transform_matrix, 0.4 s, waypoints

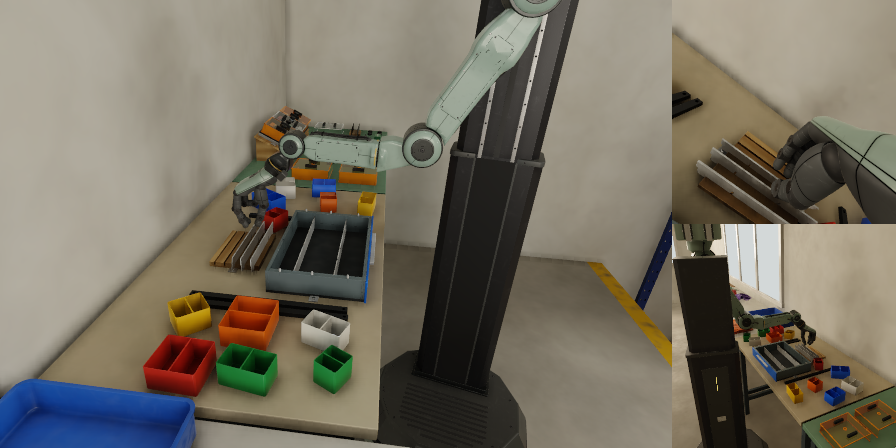R 230 -634 106, 0 1 -100, 25 -97 -1, 13, tips 19 40 149, 31 72 150, 8 72 150, -13 48 80. Base. Camera 1214 -26 653, -85 -30 -43, -35 94 4
matrix: 0.968 0.250 0.001 0.230 0.250 -0.968 0.012 -0.634 0.004 -0.011 -1.000 0.106; gripper: 0.013; thumb: 0.019 0.040 0.149; index: 0.031 0.072 0.150; middle: 0.008 0.072 0.150; ring: -0.013 0.048 0.080
base: 0.000 0.000 0.000

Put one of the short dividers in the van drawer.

matrix: 0.971 0.239 0.008 0.236 0.239 -0.971 -0.020 -0.660 0.003 0.021 -1.000 0.101; thumb: 0.019 0.039 0.149; middle: 0.009 0.072 0.150
